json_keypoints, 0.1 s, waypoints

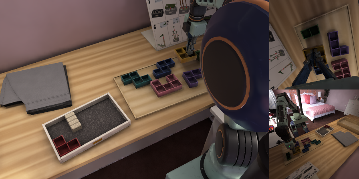R 596 -283 91, 1 -1 -100, -99 13 -1, 2. Camera -118 366 876, 59 -29 -76, -45 -89 -2
{"arm": {"points": [594.3, -282.5, 210.9, 606.3, -284.9, 91.1, 584.7, -281.9, 90.8]}}

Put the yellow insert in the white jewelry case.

{"arm": {"points": [592.1, -260.4, 232.3, 602.5, -261.4, 112.4, 582.5, -260.2, 112.3]}}
